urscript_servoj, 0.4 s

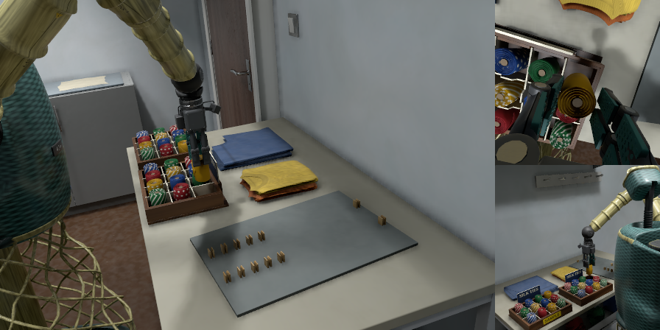R joints 130 14 51 119 118 52 65, 568 57 161, 0 0 -100, 27 -96 0, 48. Torso joints 636. Base. Camera 721 -1089 630, -1 91 -41, 100 -3 -9
servoj([2.2734, 0.2444, 0.8861, 2.0779, 2.0648, 0.9039, 1.1429])
rq_move(146)
set_torso([0.636])
set_base([0.000, 0.000, 0.0000])

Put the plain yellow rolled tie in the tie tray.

servoj([2.2586, 0.2362, 0.8731, 2.0757, 2.0470, 0.8879, 1.1504])
rq_move(157)
set_base([0.000, 0.000, -0.0002])
